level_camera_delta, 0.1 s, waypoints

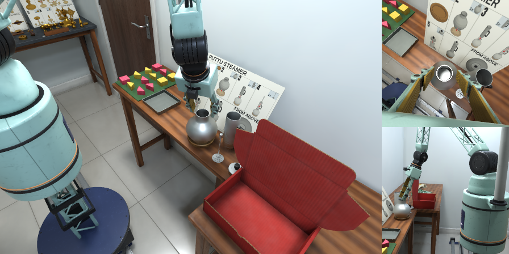R 52 563 715, 15 92 37, 93 0 -36, 76. Camera 744, 1 68 73, 100 -1 0

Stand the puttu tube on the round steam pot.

R506482494500500501508
